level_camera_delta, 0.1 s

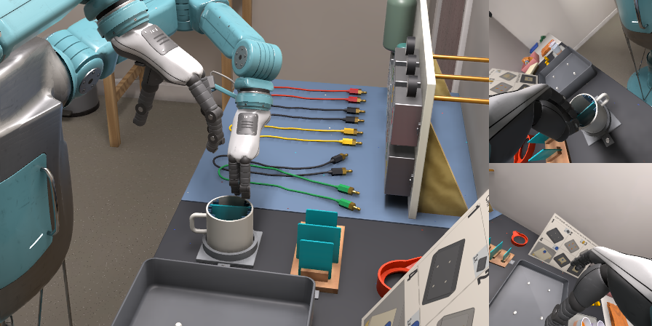R -85 423 823, 0 100 0, 87 0 -49, 96, tips 15 -12 123, 21 106 124, 4 106 125. L -3 671 1081, 0 100 8, 11 -7 99, 5, tips 17 -42 120, 21 -59 123, 4 -64 124. Base. Camera 788, 0 50 87, 100 0 0

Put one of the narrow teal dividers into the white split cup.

R501501500500500500500 L551496489494503500519t498515504i501493502m500498502 B500500500
